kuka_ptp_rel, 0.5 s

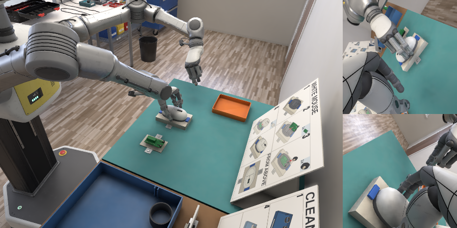R joints 118 31 -125 89 -56 6 156, 644 104 41, 39 -2 -92, 20 98 7, 67, tips 12 9 134, 26 93 135, 6 93 135, -10 43 71. L joints 85 71 -92 74 -29 58 70, 708 280 100, 41 -12 -91, 19 98 -5, 7, tips 16 -34 134, 17 -67 136, 7 -47 80, -11 -44 71. Torso joints 531. Base. Camera 782 -653 661, -15 76 -64, 97 23 5

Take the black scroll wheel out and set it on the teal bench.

R: GRIP(38.9)
R: SET_thumb({thumb_x 0.9, thumb_y 3.6, thumb_z -0.2})
R: SET_index({index_x -0.1, index_y -16.0, index_z 0.0})
R: SET_middle({middle_x 0.0, middle_y -16.1, middle_z 0.0})
L: GRIP(6.8)
